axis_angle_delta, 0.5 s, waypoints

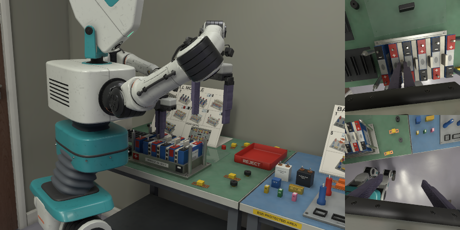R 297 -325 1128, 0 0 -100, 0 -100 0, 128. L 399 80 942, 0 0 -100, 30 -96 0, 7. Base. Camera -478 -1123 1399, 60 76 -24, 79 -61 3

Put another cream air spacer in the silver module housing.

right position: 0.1 0.0 0.0
left position: 0.0 0.0 -0.5; rotation: -0.65 -0.72 -0.26 0.3; gripper: 2.2
base: 0.0 0.0 0.0
